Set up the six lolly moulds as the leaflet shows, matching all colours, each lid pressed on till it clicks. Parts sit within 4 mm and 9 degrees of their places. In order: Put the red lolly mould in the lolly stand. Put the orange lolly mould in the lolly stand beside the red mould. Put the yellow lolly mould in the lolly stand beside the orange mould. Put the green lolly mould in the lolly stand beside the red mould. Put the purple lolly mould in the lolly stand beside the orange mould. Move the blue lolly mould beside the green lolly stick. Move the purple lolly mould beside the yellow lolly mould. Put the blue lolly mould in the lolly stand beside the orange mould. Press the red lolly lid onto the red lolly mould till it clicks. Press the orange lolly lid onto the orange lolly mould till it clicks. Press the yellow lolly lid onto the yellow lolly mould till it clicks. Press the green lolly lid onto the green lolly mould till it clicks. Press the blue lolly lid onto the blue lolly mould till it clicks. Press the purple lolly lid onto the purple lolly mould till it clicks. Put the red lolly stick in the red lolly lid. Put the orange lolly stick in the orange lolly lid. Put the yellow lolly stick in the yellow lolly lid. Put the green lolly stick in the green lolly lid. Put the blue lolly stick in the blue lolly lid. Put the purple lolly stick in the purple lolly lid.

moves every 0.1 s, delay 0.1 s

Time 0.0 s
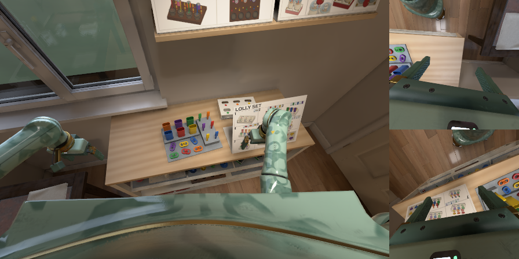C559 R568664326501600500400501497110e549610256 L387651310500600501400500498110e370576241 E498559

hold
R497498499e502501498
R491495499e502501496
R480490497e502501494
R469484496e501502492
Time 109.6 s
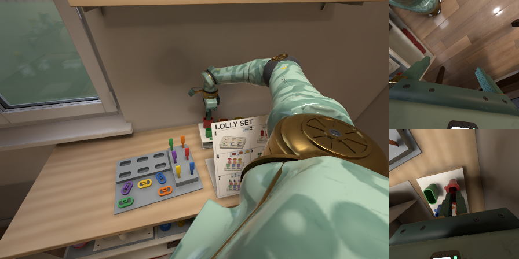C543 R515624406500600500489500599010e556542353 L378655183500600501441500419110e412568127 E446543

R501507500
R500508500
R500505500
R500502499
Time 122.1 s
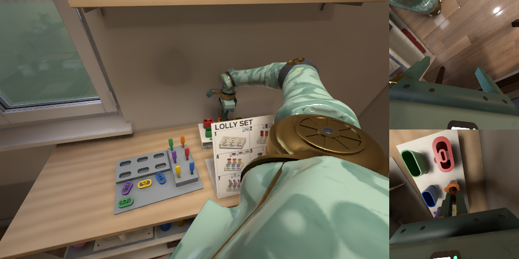C543 R536628409499600500489499599010e565544349 L378656183500600501441500419110e412568127 E446543

hold
hold
hold
R500498500
R500496500
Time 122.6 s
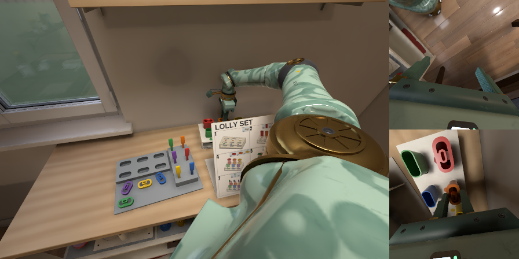C543 R536628409499600500489499599027e565544349 L378656183500600501441500419110e412568127 E446543

R501491500
R501486500
R494484494
R482483484
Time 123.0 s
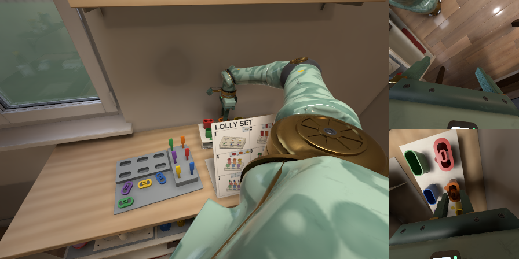C543 R536624409499600500489499599027e567543348 L378656183500600501441500419110e412568127 E446543

R471485474
R464489468
R462493465500499500500
R461495465500498500500
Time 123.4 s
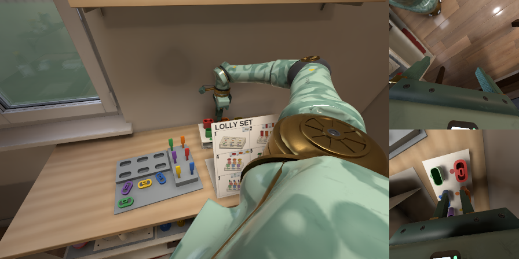C543 R525618399499600501489499599027e570542347 L378656183500600501441500419110e412568127 E446543

R460496464499497500500
R460497465499497500500
R461499464499497500500
R461500464499497500500
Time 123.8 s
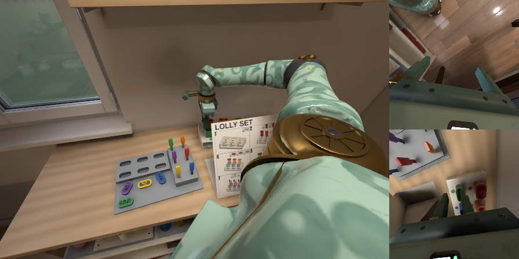C543 R507616384499600501486499599027e567541348 L378656183500600501441500419110e412568127 E446543

R460500464499496500500e477498510
R461501465500496500500e474497510
R461502465500497500500e470498510
R461503465499497500500
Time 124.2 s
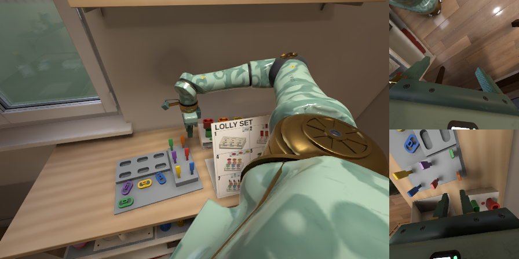C543 R490616368499600500480500598027e557541352 L378656183500600501441500419110e412568127 E446543

R461504466499496501500
R461507465500496501500
R461509465500497500500
R461510465500497500500
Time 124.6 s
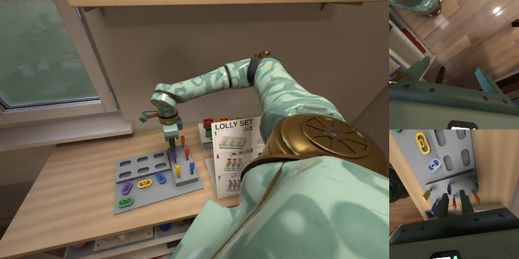C543 R473618353499600500475500597027e542542356 L378655183500600501441500419110e412568127 E446543

R462513466499497501500
R463518467
R466524470500498501500
R472529475
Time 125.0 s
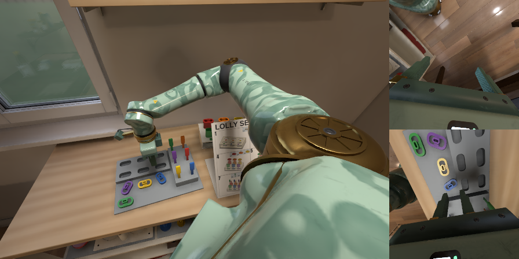C543 R456625339500600499472501596027e522546355 L378655183500600501441500419110e412568127 E446543

R480529482
R489526490
R495520496
R499513499
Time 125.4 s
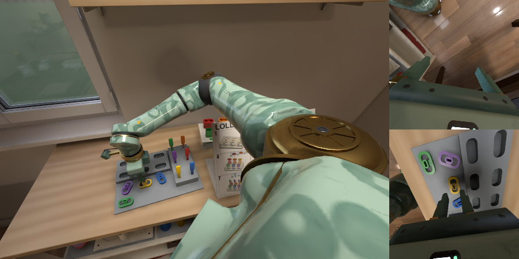C543 R447637330500600499471501596027e510554352 L378655183500600501441500419110e412568127 E446543

R500506500
hold
hold
hold
R501505501
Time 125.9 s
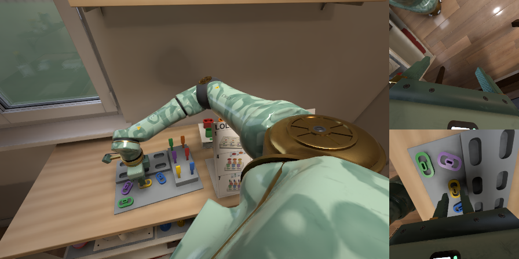C543 R446640330499600499471501596027e509556351 L378655183500600501441500419110e412568127 E446543

R500511501
R500515501
R500516500
R500513500
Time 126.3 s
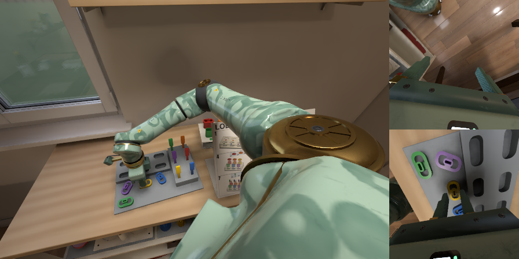C543 R446644330499600499471501596027e509558350 L378655183500600501441500419110e412568127 E446543

R500508500
hold
hold
R500500500500500501472
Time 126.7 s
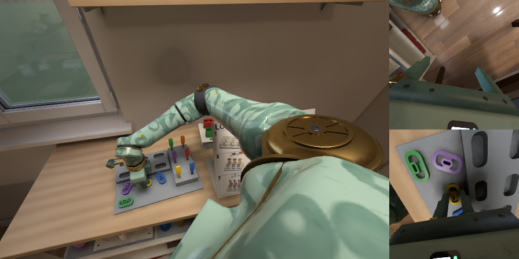C543 R446648331499600499471501596027e508561349 L378655183500600501441500419110e412568127 E446543

hold
hold
R501501500
hold
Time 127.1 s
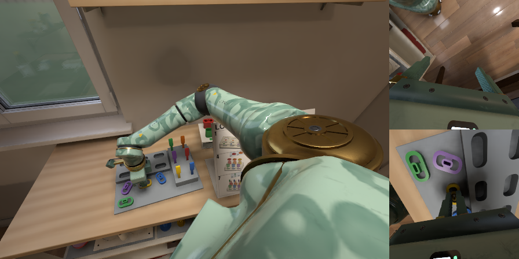C543 R446648331498600499471500596010e508561350 L378655183500600501441500419110e412568127 E446543

hold
R501495500
R502487500
R502473503
R504462506
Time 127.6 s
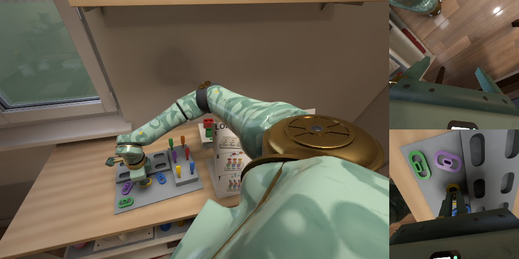C543 R446644331498600499471500596010e509559350 L378655183500600501441500419110e412568127 E446543

R509456513500500499500
R515456521
R522460528500501499500
R528465532500502499500
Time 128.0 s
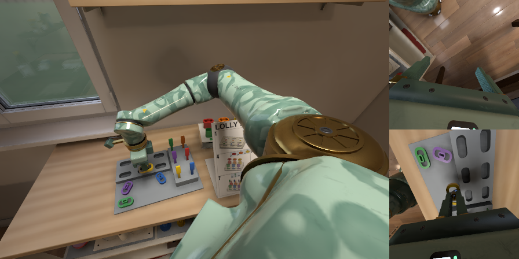C543 R451626338498600500471500596010e516549354 L378655183500600501441500419110e412568127 E446543

R532472535500502499500
R535477536500502500500
R537482537500503500500
R539486537500503499500
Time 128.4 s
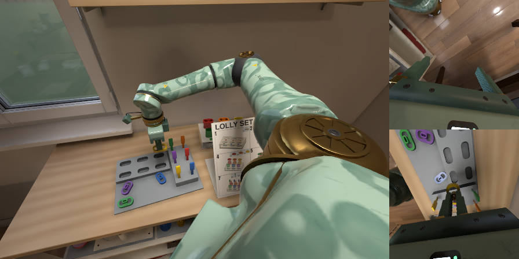C543 R465614353498600500474500597010e533542356 L378655183500600501441500419110e412568127 E446543

R540490536500503499500e538492495
R541492535
R542494535500503499500
R543496534500503499500
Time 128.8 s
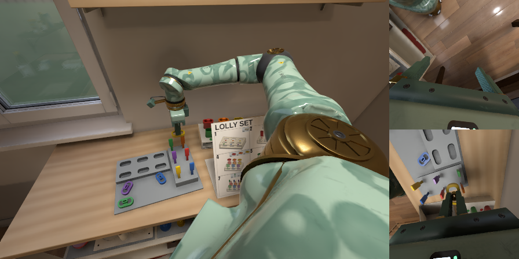C543 R482611368498600500477500597010e550539354 L378656183500600501441500419110e412568127 E446543

R543497533500503500500
R544498532500503500500
R545500532501503499500
R545502531501503499500
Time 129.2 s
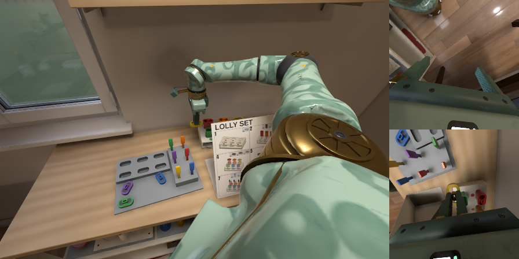C543 R501610383498600499482500598010e563540350 L378656183500600501441500419110e412568127 E446543

R546503530500503500500
R546504529500503500500
R547505528
R547506527501502500500
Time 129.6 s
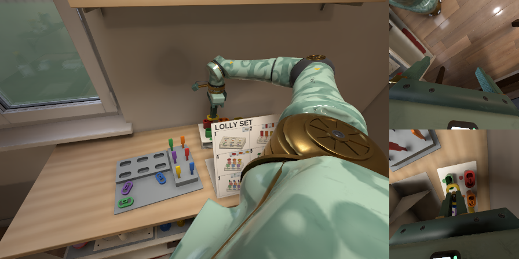C543 R521611395498600500486500599010e571541346 L378656183500600501441500419110e412568127 E446543

R547508526501502500500
R548510524500502499500
R547512521
R542513517
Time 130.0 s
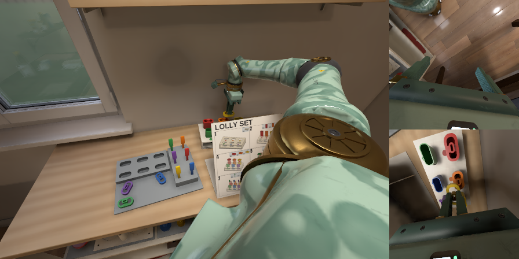C543 R542615406498600500489500599010e574541344 L378656183500600501441500419110e412568127 E446543

R533513513501500500500
R522512508
R513510503
R506507501
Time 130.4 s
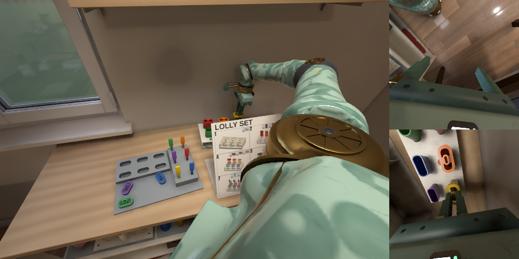C543 R555621411499600500489499599010e573542345 L378656183500600501441500419110e412568127 E446543

R502504500
hold
hold
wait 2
R499503499
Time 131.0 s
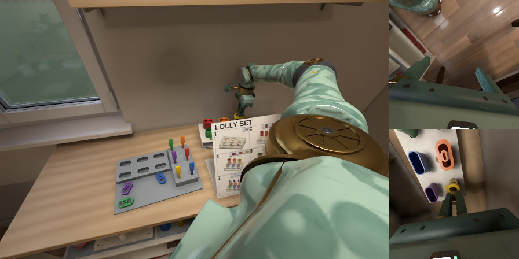C543 R556622411499600501489499599010e573542345 L378656183500600501441500419110e412568127 E446543

R499507499500501500500
R499509500
R500510500
R500510500
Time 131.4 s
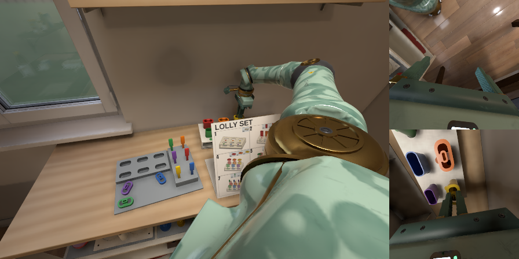C543 R556625411499600501490499599010e572543345 L378656183500600501441500419110e412568127 E446543

R500510500
R500509500
R500509500
R500510500
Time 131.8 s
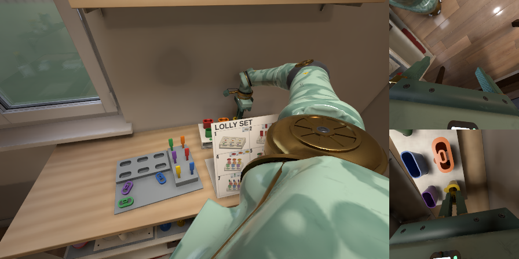C543 R556628412499600501490499599010e570544347 L378656183500600501441500419110e412568128 E446543

hold
hold
R500506500
R500502500
R500497500
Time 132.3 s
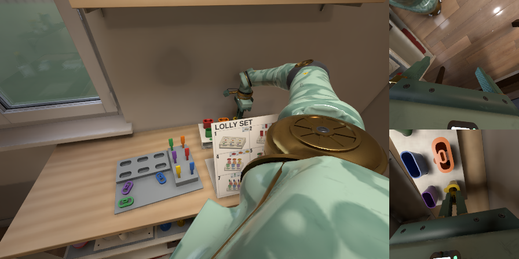C543 R556628412499600501490499599010e570544347 L378656183500600501441500419110e412568127 E446543

R500492499
R500490499
R500492499
hold
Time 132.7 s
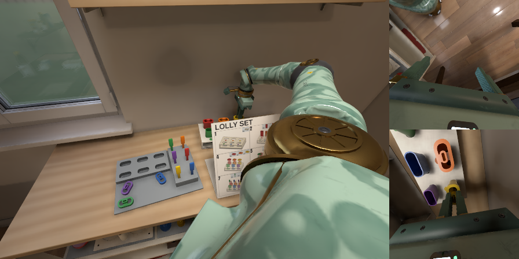C543 R556625411499600501490499599010e572543346 L378656183500600501441500419110e412568127 E446543

hold
hold
hold
R500503500
R500507500
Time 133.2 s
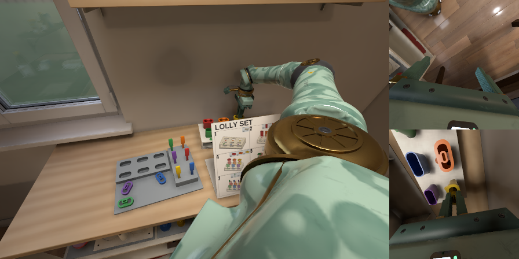C543 R556625411499600501490499599010e572543345 L378656183500600501441500419110e412568127 E446543

R500507500
R500505500
hold
hold
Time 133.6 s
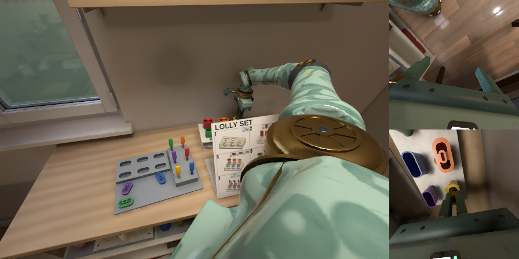C543 R556627411499600501490499599010e571543346 L378656183500600501441500419110e412568127 E446543

hold
R500500500500500500517
hold
hold
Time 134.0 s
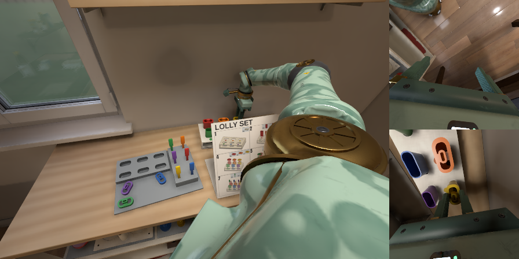C543 R556628411499600501490499599027e571543346 L378656183500600501441500419110e412568127 E446543

hold
R500498499
R500496499
R500492500
R500487500
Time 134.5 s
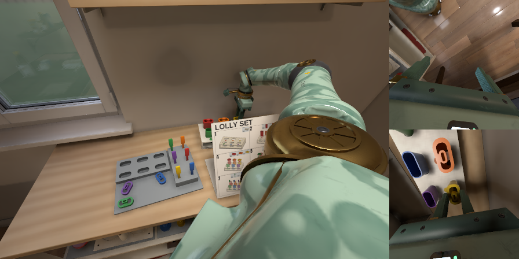C543 R556627411499600501490499599027e571543346 L378656183500600501441500419110e412568127 E446543

R493482497
R479479491
R465481485
R458487479
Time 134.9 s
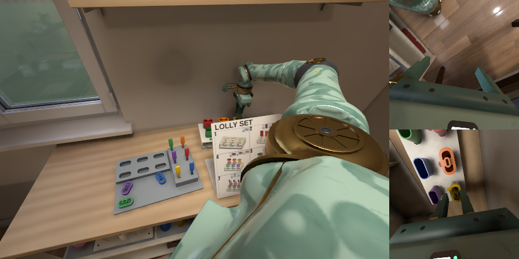C543 R551620409499600501489499599027e574542344 L378656183500600501441500419110e411568127 E446543

R454492475500499500500
R454495474
R453497472500499500500
R454499471499498500500
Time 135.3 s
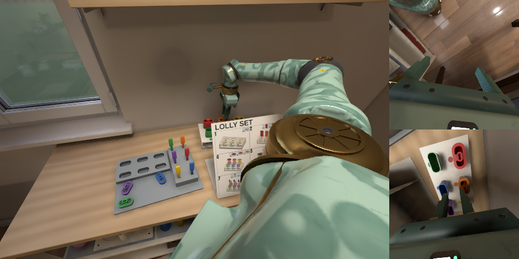C543 R532616400499600501489499599027e575541344 L378656183500600501441500419110e412568127 E446543

R455500470499497500500
R456501470
R456501468500498500500
R456502468500497500500
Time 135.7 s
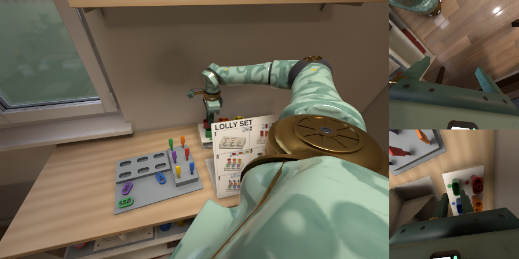C543 R512616387499600501486499599027e570542347 L378656183500600501441500419110e412568127 E446543

R457503468499497501500e477500511
R458503467499497501500e473499511
R458503466500497500500e470500511
R459504466500497500500
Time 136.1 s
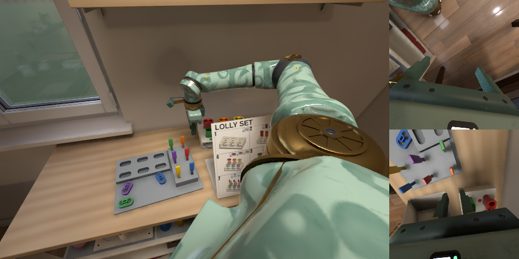C543 R493617373499600500482500598027e560542351 L378656183500600501441500419110e412568127 E446543

R459504466500497501500
R459505465499497501500
R460507464499497500500
R461507464500498500500
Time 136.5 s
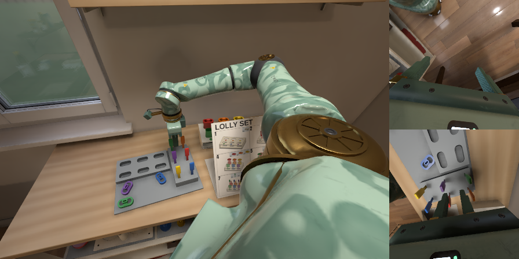C543 R475619358499600500477500597027e544544355 L378656183500600501441500419110e412568127 E446543

R461507463500498501500
R462508463500498501500
R463509463500498501500
R464511462500498500500
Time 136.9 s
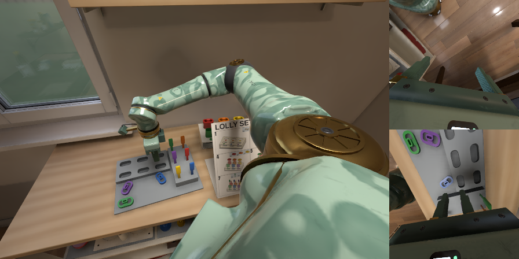C543 R458622342499600500474500597027e526547356 L378656183500600501441500419110e412568127 E446543

R465512461500498500500
R466514461500498501500
R469517462
R472521464
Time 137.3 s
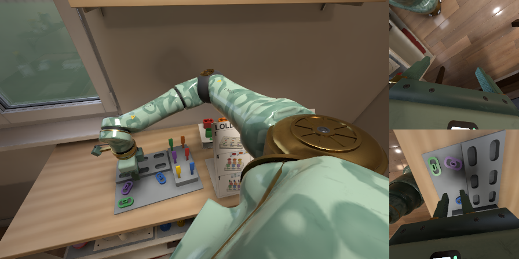C543 R442628326500600500471500596027e507552351 L378656183500600501441500419110e412568127 E446543

R479521471
R487520480
R494517490
R498511496
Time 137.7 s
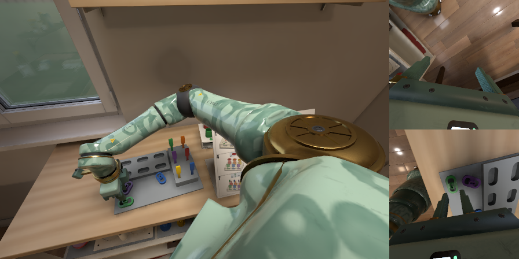C543 R433637313500600500471500596027e495559344 L378656183500600501441500419110e412568127 E446543

R500506499
R500502500
hold
hold
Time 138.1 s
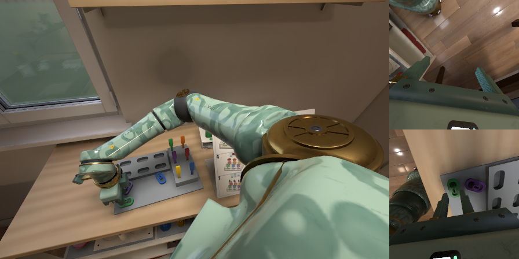C543 R432641312499600500471500596027e493562343 L378656183500600501441500419110e412568127 E446543

R500505500499499500500
R500511500
R500515500
R500516500
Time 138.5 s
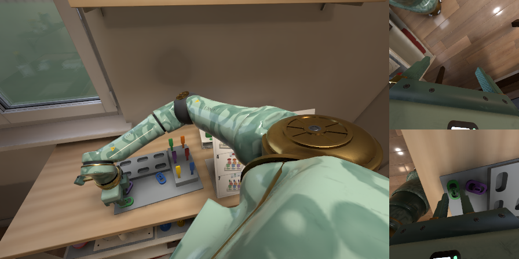C543 R432644312499600499470501595027e493563342 L378656183500600501441500419110e412568127 E446543

R500512500
R500508500
hold
hold
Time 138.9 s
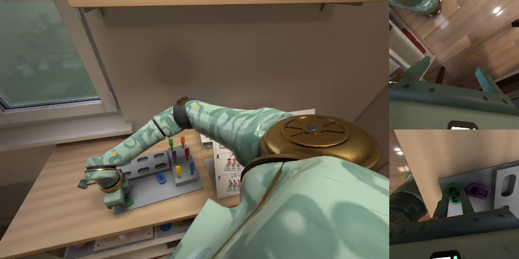C543 R432649312499600499470501596027e493566340 L378656183500600501441500419110e412568127 E446543

R501500500500500500472
hold
hold
hold
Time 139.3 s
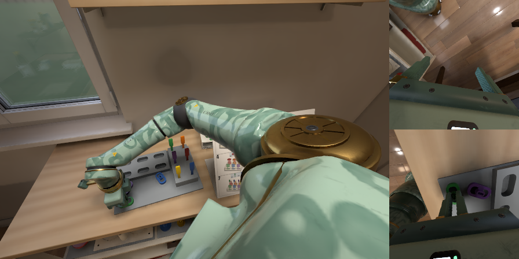C543 R432648312499600499470501595010e493566341 L378656183500600501441500419110e412568127 E446543

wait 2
R500495500
R501487501
R504474504
R509465508
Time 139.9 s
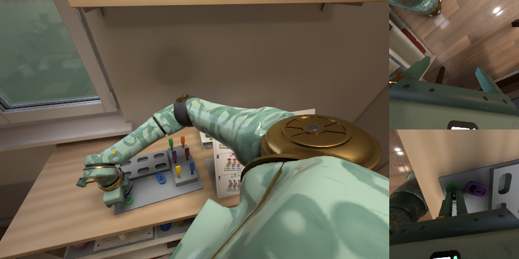C543 R432645312499600499470501595010e493565341 L378656183500600501441500419110e412568127 E446543

R518462516
R526464524500501500500
R532468529500502500500
R536473532500502499500
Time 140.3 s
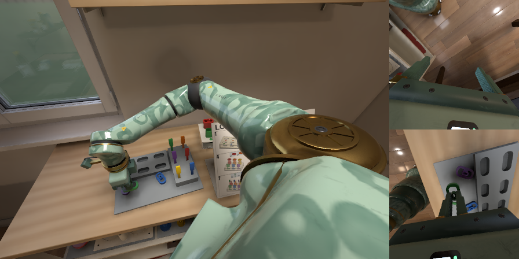C543 R441629320498600499471500596010e502555349 L378656183500600501441500419110e412568127 E446543

R537478534500502499500
R538481535500503499500
R539484534500504499500
R539486535500504499500
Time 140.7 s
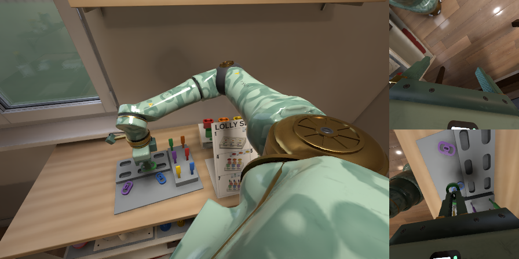C543 R457620335498600499475500597010e522547355 L378656183500600501441500419110e412568127 E446543

R539488536500503499500
R540489536500503499500
R540491536501504499500
R540492536501504499500
